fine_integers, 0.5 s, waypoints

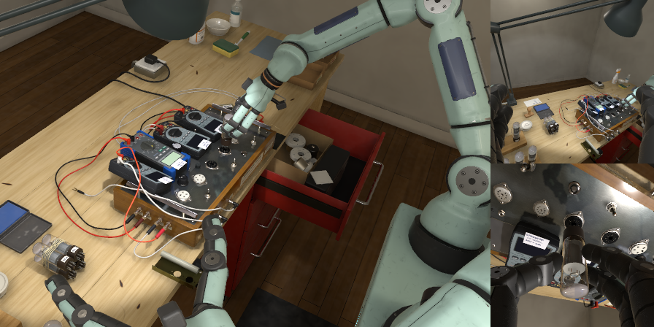R 685 -257 171, 44 19 -88, -37 93 2, 20, tips 0 -22 176, 15 21 178, -15 22 178. L 460 515 546, 77 -62 -13, -58 -77 24, 152, tips 0 92 177, 15 -91 178, -15 -91 178. Camera 257 818 1017, 24 -72 -65, -89 -43 14
68489,-25679,17061,-4865,26101,1527,2009,0,-2157,17566,1517,2054,17758,-1517,2152,17787,45973,51499,54559,19560,-4272,15677,15230,0,9199,17659,1517,-9061,17801,-1517,-9061,17801

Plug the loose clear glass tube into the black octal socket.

68484,-25687,15901,-4915,26117,1632,561,0,77,16630,1517,331,17136,-1517,256,17083,45972,51501,54561,19569,-4269,15667,15230,0,9206,17655,1517,-9065,17799,-1517,-9065,17799
